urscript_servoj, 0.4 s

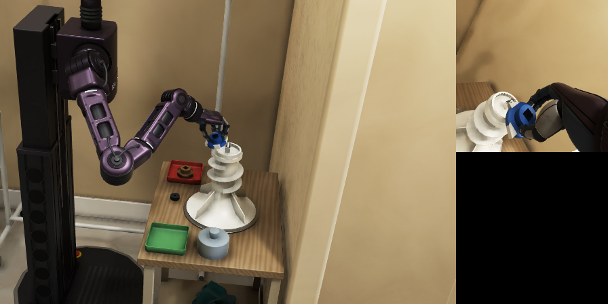R joints 31 48 -31 136 -143 76 -145, 458 -119 320, 26 12 -96, 88 38 28, 31, tips 12 18 104, 20 62 105, 5 60 105, -8 36 47, -18 35 43. Torso joints 726. Base. Camera 472 -1764 1208, 2 87 -50, 99 4 10
servoj([0.5419, 0.8350, -0.5377, 2.3791, -2.4912, 1.3246, -2.5288])
rq_move(157)
set_thumb([0.012, 0.018, 0.104])
set_index([0.020, 0.062, 0.105])
set_middle([0.005, 0.060, 0.105])
set_ring([-0.008, 0.036, 0.047])
set_little([-0.018, 0.035, 0.043])
set_torso([0.726])
set_base([0.000, 0.000, 0.0000])

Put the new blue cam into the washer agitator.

servoj([1.1695, 0.7348, -1.1650, 2.1024, -2.3254, 1.4221, -2.1977])
rq_move(203)
set_thumb([0.014, 0.035, 0.100])
set_index([0.019, 0.052, 0.104])
set_middle([0.005, 0.054, 0.103])
set_ring([-0.009, 0.035, 0.047])
set_base([0.000, 0.000, 0.0001])
